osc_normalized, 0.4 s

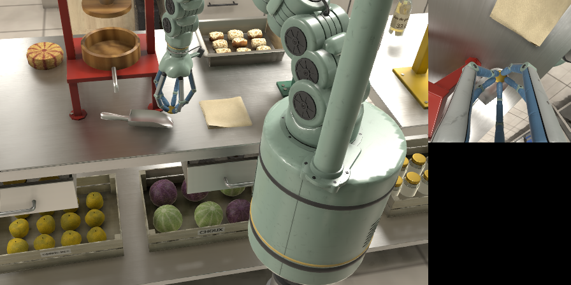R 524 -154 965, 9 1 -100, -36 93 -2, 19, tips 0 -12 190, 14 -5 190, 10 14 190, -10 14 190, -15 -5 190. Camera -188 808 1898, 37 -64 -67, -84 -54 5

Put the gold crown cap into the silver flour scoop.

[0.194, 0.159, -0.012, 0.018, -0.033, -0.101, 0.96, 0.000, 0.000, 0.000, 0.000, 0.000, 0.000, 0.000, 0.000, 0.000, 0.000, 0.000, 0.000, 0.000, 0.000, 0.000]
